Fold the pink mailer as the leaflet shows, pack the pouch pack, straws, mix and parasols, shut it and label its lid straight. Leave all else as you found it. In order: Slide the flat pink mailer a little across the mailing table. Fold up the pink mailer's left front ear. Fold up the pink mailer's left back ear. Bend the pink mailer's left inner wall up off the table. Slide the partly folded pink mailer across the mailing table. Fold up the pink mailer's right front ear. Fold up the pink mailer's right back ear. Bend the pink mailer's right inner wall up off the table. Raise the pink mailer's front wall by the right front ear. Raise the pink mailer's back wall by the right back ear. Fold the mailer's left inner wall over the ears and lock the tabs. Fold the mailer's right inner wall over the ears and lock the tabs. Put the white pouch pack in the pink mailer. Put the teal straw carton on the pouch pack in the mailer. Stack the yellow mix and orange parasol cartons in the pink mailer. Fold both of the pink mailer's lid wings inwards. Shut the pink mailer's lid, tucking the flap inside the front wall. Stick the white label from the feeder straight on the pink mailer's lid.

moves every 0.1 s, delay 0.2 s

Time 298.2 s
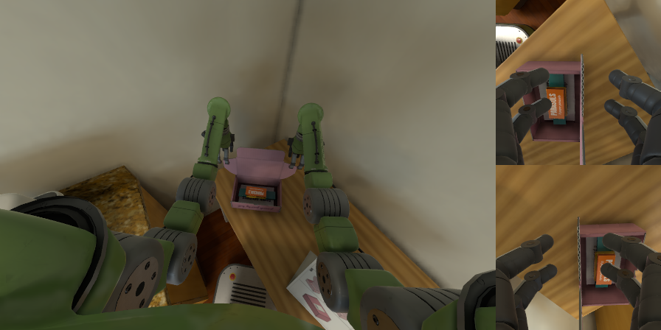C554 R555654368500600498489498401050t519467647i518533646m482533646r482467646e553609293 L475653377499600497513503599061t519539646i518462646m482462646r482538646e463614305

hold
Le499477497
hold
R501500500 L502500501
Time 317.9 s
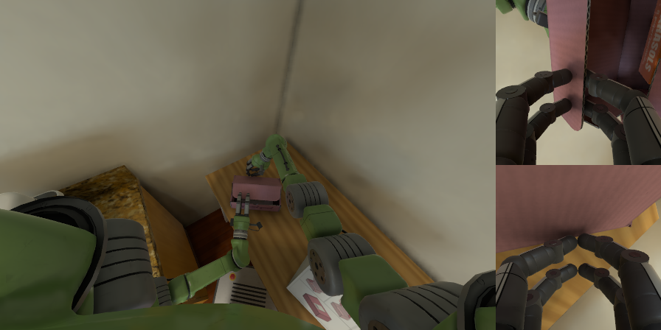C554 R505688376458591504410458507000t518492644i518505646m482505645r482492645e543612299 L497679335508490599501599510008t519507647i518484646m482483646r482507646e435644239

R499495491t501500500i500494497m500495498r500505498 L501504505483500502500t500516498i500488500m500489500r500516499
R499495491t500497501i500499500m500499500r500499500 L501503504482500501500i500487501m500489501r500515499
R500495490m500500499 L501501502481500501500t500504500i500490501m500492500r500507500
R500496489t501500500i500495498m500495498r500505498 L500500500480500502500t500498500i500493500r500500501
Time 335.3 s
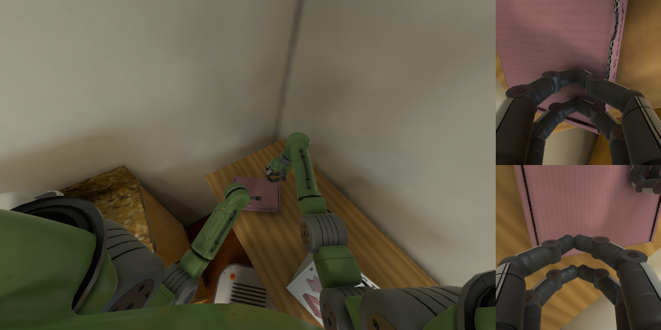C554 R529671357473596502404472508000t518490644i518501643m482504643r482493643e550616279 L493691339503591541492541409000t519502645i518492646m482494647r482504646e452638247

Rt500500499i500499500m500499500r500501500
Rt500496501i500504502m500504502r500496502
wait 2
Rt500508497i500490495m500489495r500511495
Rt500518491i500477485m500476485r500524486
Rt500522488i500471480m500471480r500530481
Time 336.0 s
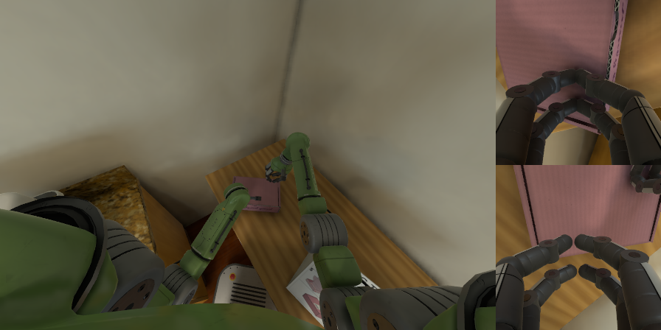C554 R529671357473596502404472508000t518488644i518503644m482506644r482492644e550616279 L493691339503591541492541409000t519502645i518492646m482494647r482504646e452638247

Rt500514493i500480487m500479487r500521488
Rt500507497i500489494m500489494r500511494
Rt500499500i500499500m500499500r500501500
Rt500496501i500505502m500504502r500496502
Rt500496501r500496502
Rt500498501r500497501
Rt500508497i500490495m500489495r500511495
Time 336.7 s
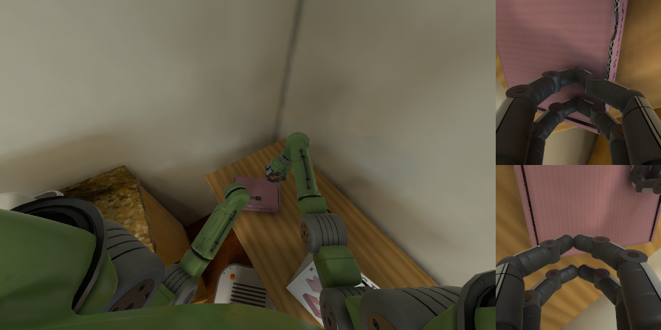C554 R529671357473596502404472508001t518487644i518504644m482507644r482491644e550616279 L493691339503591541492541409000t519502645i518492646m482494647r482504646e452638247

Rt500518492i500476486m500476486r500525486
Rt500522488i500470480m500471480r500530481
Rt500515492i500480487m500479487r500521487
Rt500507496i500489494m500489494r500511494
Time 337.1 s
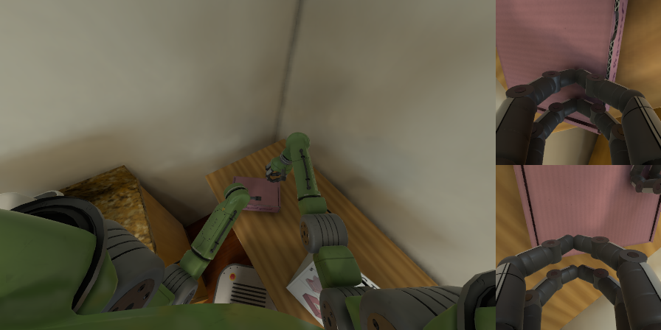C554 R529671357473596502404472508000t518489644i518501643m482504643r482493643e550616279 L493691339503591541492541409000t519502645i518492646m482494647r482504646e452638247

Rt500500499i500499500m500499500r500501500
Rt500496501i500505502m500504502r500496502
Ri500505502
hold
Rt500507498i500491496m500491496r500509496
Rt500517493i500477487m500477487r500523487
Rt500522488i500470479m500470480r500531480
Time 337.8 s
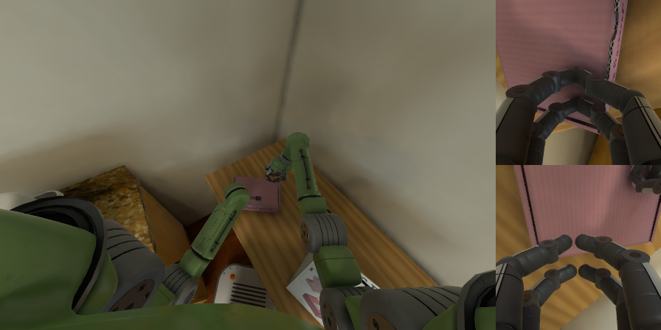C554 R529671357473596502404472508000t518488644i518504644m482506644r482491644e550616279 L493691339503591541492541409000t519502645i518492646m482494647r482504646e452638247

Rt500515492i500479486m500478486r500523486
Rt500508496i500488493m500487493r500513493
Rt500501500i500498499m500497499r500503499
Rt500496501i500505502m500504501r500496501
Rm500504501r500497501
Rm500503501
Rt500506498i500491496m500491496r500510496
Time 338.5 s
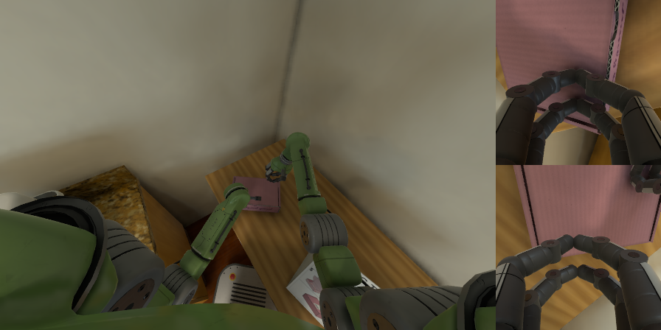C554 R529671357473596502404472508001t518487644i518504644m482507644r482491644e550616279 L493691339503591541492541409000t519502645i518492646m482494647r482504646e452638247

Rt500517492i500477486m500477487r500523487
Rt500522488i500470479m500470480r500530481
Rt500516492i500479486m500478486r500522487
Rt500508497i500488494m500488494r500512494
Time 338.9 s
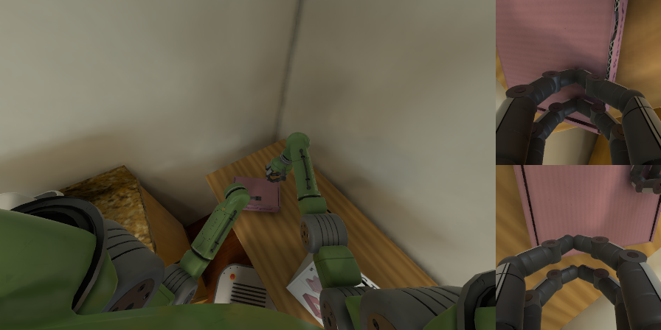C554 R529671357473596502404472508000t518490644i518501643m482504643r482493643e550616279 L493691339503591541492541409000t519502645i518492646m482494647r482504646e452638247

Rt500501499i500498499m500497499r500502499
Rt500496501i500505502m500504502r500496502
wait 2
Rt500507498i500491496m500491496r500509496
Rt500517492i500477487m500477486r500523487
Rt500522489i500470480m500470480r500530481
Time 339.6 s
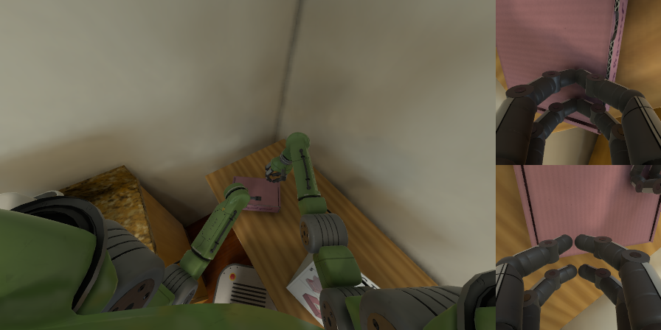C554 R529671357473596502404472508002t518487645i518505644m482507645r482490645e550616279 L493691339503591541492541409000t519502645i518492646m482494647r482504646e452638247

R500499499t500516492i500478486m500477486r500523486
R516495500503505502500t500512493i500484489m500483489r500517489 L500496499t500482488i500529481m500531479r500471480
R540488502507514504500t500499498i500502498m500501498r500501498 L500490499t500498496i500511493m500512492r500490493
R555483502510520506500t500486502i500521504m500519503r500483503 L501483499t500516501i500491500m500490499r500512500
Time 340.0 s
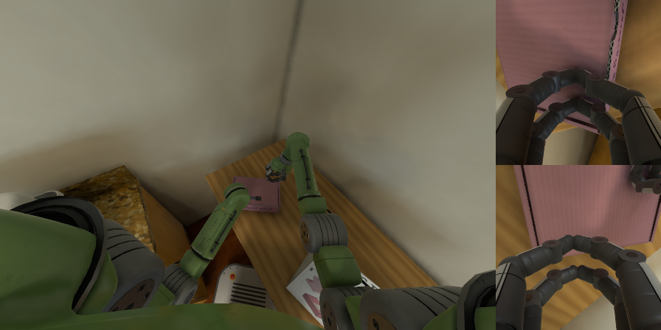C554 R530671357472596503404472509000t518490644i518500643m482504643r482494643e551617277 L493691339503591540492541409000t519502645i518492646m482494647r482504646e452638246

R560482501511521506500t500482503i500527505m500525504r500478504 L501477499t500520501i500484501m500483500r500519500
R559483498510521506500t500486503i500522505m500520504r500481504e517510479 L497468502t500517502r500517501
R557483495510520506500m500510502r500491502 L492460507499500500500
R555484489510520505500t500500501i500503500m500502501 L480466519498502501500
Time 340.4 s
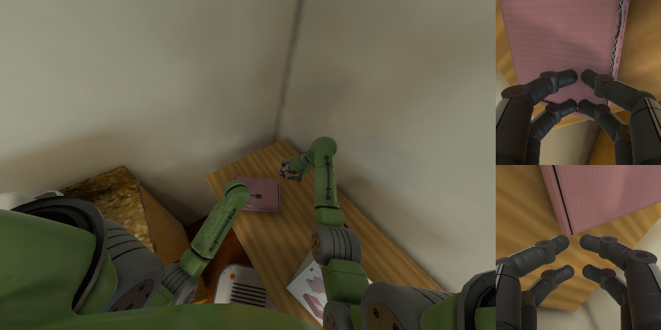C554 R553664359468591525413461531027t518476646i518520646m482521646r482479646e559620268 L493683339504591541492541409018t519518646i518484646m482485646r482515646e453636247

R553484483509519505500t500501500i500500499m500499500r500501500 L466481532496503501500
R552484476508518505500t500502500 L457492540495504502500
R551484472508517505500i500499500m500498500r500502500 L454495542496505502500
R549485468508516505500i500499500 L453495539496505502500
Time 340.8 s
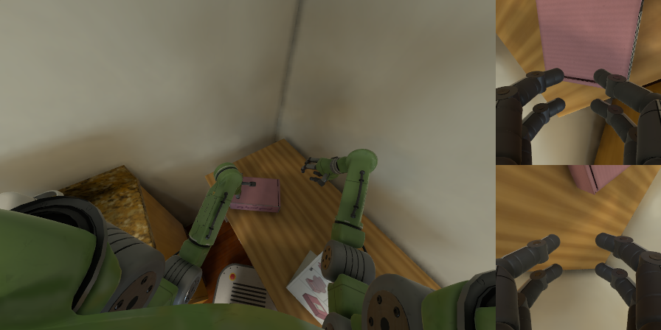C554 R578656355470583547429448548035t518474646i518525647m482526647r482474647e563622257 L483671349504593536488537408030t519523647i518477646m482477647r482522646e457633258

R547485465508516504500t500501500 L451495535496504502500
R544485462508517504500i500499500m500499500r500501500 L449495529496504502500
R541485459508517505500i500499500m500499500r500501500 L446495523496505502500
R538484456508517505500 L442494518495505502500
